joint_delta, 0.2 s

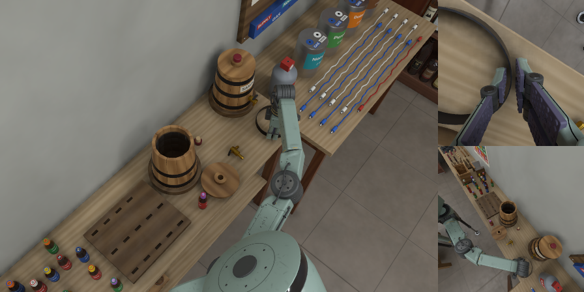R joints 58 107 -105 44 -67 96 103, 756 -399 3, -7 4 -100, -87 49 8, 12. Torso joints 611. Base. Camera -23 193 1496, 46 -21 -86, -33 -94 6

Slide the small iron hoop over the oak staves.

R500500500500500500500488 B500500500
